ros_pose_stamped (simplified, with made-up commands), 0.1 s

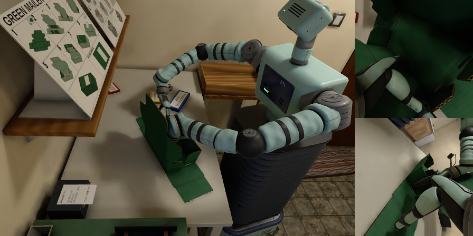R 500 -262 42, 33 15 -93, -21 97 8, 81, tips 13 -11 103, 18 90 104, 4 89 106. L 554 12 33, 17 48 -86, -20 87 45, 81, tips 16 32 88, 18 -110 89, 4 -111 91. Base. Camera 776 649 824, -29 -72 -64, -95 31 8
right_pose: {position: {x: 0.4999, y: -0.2621, z: 0.0420}, orientation: {x: -0.096, y: 0.978, z: 0.059, w: 0.174}}
right_gripper: {position: 0.0806}
right_thumb: {thumb_x: 0.0126, thumb_y: -0.0108, thumb_z: 0.1031}
right_index: {index_x: 0.0179, index_y: 0.0897, index_z: 0.1039}
right_middle: {middle_x: 0.0043, middle_y: 0.0886, middle_z: 0.1057}
left_pose: {position: {x: 0.5536, y: 0.0124, z: 0.0330}, orientation: {x: -0.077, y: 0.961, z: 0.243, w: 0.107}}
left_gripper: {position: 0.0806}
left_thumb: {thumb_x: 0.0160, thumb_y: 0.0317, thumb_z: 0.0881}
left_index: {index_x: 0.0180, index_y: -0.1097, index_z: 0.0892}
left_middle: {middle_x: 0.0036, middle_y: -0.1106, middle_z: 0.0908}
base: {forward: 0.0000, left: 0.0000, turn_left: 0.000}

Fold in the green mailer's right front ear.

right_pose: {position: {x: 0.5032, y: -0.2359, z: 0.0439}, orientation: {x: -0.091, y: 0.989, z: 0.053, w: 0.102}}
right_thumb: {thumb_x: 0.0128, thumb_y: -0.0107, thumb_z: 0.1034}
right_index: {index_x: 0.0182, index_y: 0.0892, index_z: 0.1036}
right_middle: {middle_x: 0.0036, middle_y: 0.0896, middle_z: 0.1055}
left_pose: {position: {x: 0.5533, y: 0.0176, z: 0.0216}, orientation: {x: -0.071, y: 0.956, z: 0.264, w: 0.105}}
left_thumb: {thumb_x: 0.0159, thumb_y: 0.0295, thumb_z: 0.0899}
left_index: {index_x: 0.0249, index_y: -0.1008, index_z: 0.0949}
left_middle: {middle_x: 0.0037, middle_y: -0.1103, middle_z: 0.0910}
